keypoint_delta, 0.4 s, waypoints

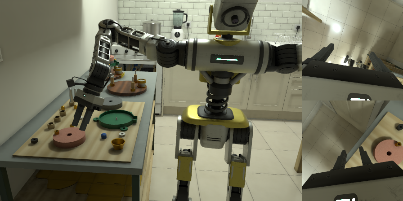R -249 423 814, -33 87 -36, -73 0 69, 40. L 513 264 593, 2 95 -31, -100 0 -5, 110. Base. Camera 575, 1 37 93, 100 -2 0

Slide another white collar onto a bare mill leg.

R500500499500499501500499501 L500500500 B409499510
